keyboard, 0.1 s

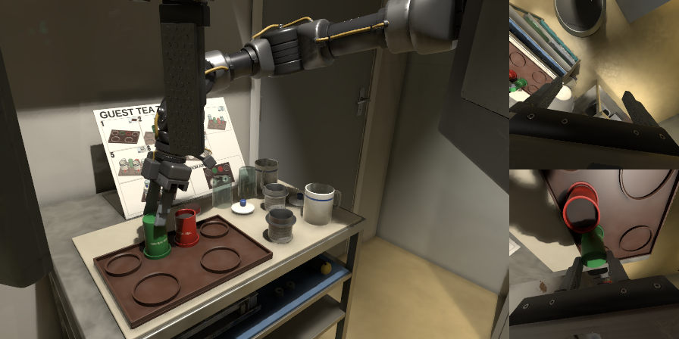R -198 336 597, -27 94 -22, 64 0 -77, 43. L -55 54 139, 0 100 0, -24 0 -97, 110. Base. Camera 442, 1 36 93, 100 -2 0

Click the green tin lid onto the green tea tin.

R> x10
